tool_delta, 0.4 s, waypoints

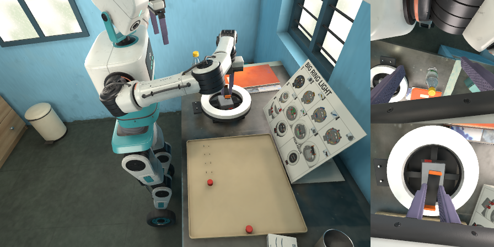R 120 654 829, -1 100 -1, 100 1 1, 25. L -169 447 1038, 0 100 0, -41 0 91, 128. Base. Camera 789, -8 71 70, 99 11 0

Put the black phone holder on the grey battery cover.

R514500508500501501475 L500500500500500500500 B500500500
